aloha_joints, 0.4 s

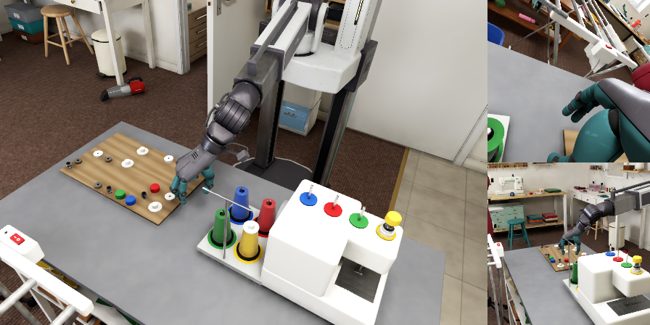R joints -13 81 121 -28 -54 49, 736 98 146, 0 -1 -100, 91 -42 1, 52, tips 15 14 122, 24 81 123, 6 81 123, -8 31 78, -18 32 69. Torso joints 694. Base. Camera 1201 523 798, -65 -39 -65, -56 82 6
[-0.224, 1.422, 0.121, -0.483, -0.944, 0.847, 0.56, 0.015, 0.014, 0.122, 0.024, 0.081, 0.123, 0.006, 0.081, 0.123, -0.008, 0.031, 0.078, -0.018, 0.032, 0.069, 0.694, 0.000, 0.000, 0.000]

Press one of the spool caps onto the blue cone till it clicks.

[-0.078, 1.383, 0.112, -0.193, -0.753, 0.300, 0.57, 0.015, 0.014, 0.122, 0.024, 0.081, 0.123, 0.006, 0.080, 0.123, -0.008, 0.031, 0.078, -0.018, 0.032, 0.070, 0.694, 0.000, 0.000, 0.000]
